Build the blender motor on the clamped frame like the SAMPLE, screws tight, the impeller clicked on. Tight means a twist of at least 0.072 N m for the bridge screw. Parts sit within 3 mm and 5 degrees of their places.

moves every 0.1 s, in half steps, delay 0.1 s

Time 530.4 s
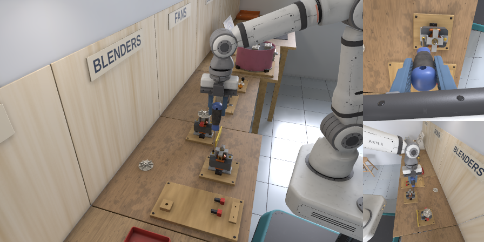C533 R533611433500600500595500470031e623529433

R504502493500620500500
R502502493500612500500
R501502496500572500500
hold
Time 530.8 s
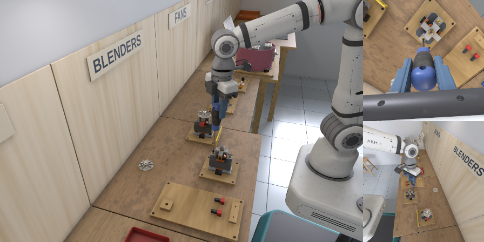C533 R534611432500600500539500408031e624529433

hold
hold
R500498500500494500500
R500496500500482500500
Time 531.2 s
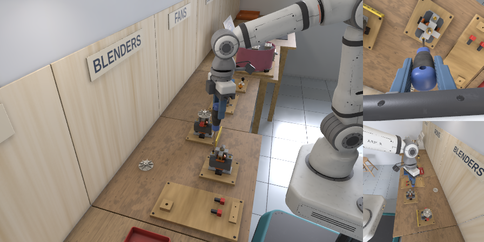C533 R534611431500600500528500404031e624529433

R499496502500442500500
R498496507500404500500
R496498507500386500500
R495498505500382500500
